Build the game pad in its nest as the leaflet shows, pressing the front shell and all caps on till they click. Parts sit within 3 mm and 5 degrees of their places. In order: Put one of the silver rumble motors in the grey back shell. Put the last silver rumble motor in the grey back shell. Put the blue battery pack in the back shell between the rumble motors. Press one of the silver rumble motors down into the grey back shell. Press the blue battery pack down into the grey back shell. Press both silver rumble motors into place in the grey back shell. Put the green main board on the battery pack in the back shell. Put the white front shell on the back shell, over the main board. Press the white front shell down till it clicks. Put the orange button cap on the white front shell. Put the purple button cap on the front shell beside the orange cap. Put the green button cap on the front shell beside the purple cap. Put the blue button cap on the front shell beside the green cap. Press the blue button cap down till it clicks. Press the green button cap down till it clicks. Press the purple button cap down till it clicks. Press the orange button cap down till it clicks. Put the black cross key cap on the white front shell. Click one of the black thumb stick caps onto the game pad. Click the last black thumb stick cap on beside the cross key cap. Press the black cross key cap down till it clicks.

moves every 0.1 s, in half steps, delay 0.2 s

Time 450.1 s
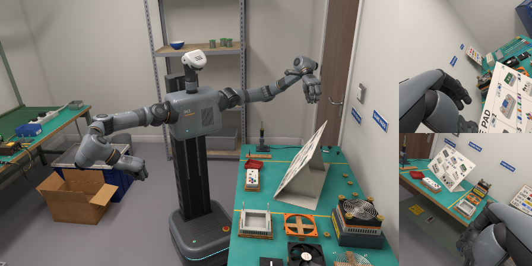C526 R427662485509598517599491495000t524544580i524548624m506544575r487540567e376631557 L632635592505595470488530594031t517476624i526430625m506430625r487460567e595654685

L550572566504496495500
L549570573506494494500
L550566578505494493500
L549560580504496491500
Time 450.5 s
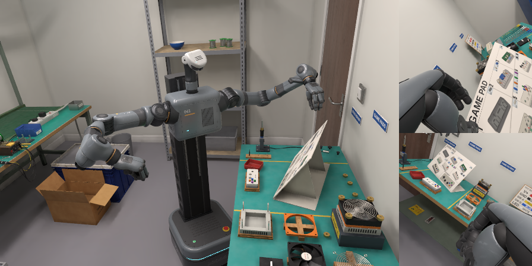C526 R427662485509598517600491495000t524544580i524548624m506544575r487540567e376631556 L643651606509596474486528595031t517476624i526430625m506430625r487460567e588663691

L548558583504496491500
L547556586503496489500
L546556584503496489500
L547562577505496493500
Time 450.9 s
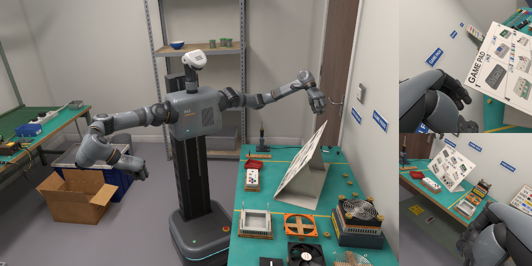C526 R427662485509598517600491495000t524544580i524548624m506544575r487540567e376631556 L655665626518595476485527595031t517476624i526430625m506430625r487460567e582670695

L548572567507496496500
L551584547509494500500
L550594525510490506500
L544596492511490512500e521510472
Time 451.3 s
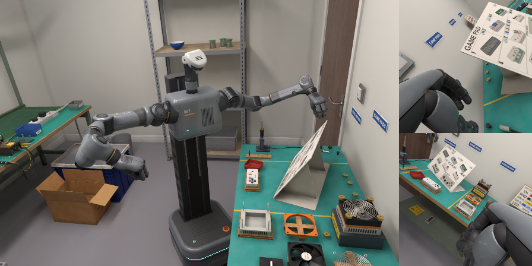C526 R427662485509598517599491495000t524544580i524548624m506544575r487540567e376631556 L666681639520596481481522596031t517476624i526430625m506430625r487460567e579673696

L539598467511490517500
L539598458512490518500
L539596463511492519500
L540586478509494516500
